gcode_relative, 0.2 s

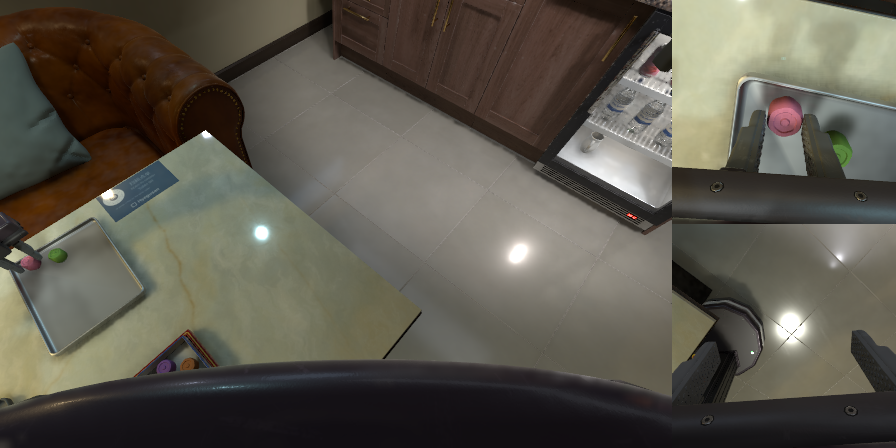R 457 -436 485, 1 0 -100, 0 -100 0, 110. L 441 684 32, 0 0 -100, 77 -64 0, 30. Base. Camera 123 0 696, 52 -1 -86, -2 -100 0

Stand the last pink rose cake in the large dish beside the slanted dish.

T2 G91 G1 X0.4 Y0.1 Z0.3 A0.0 B0.0 C0.0 S26.9
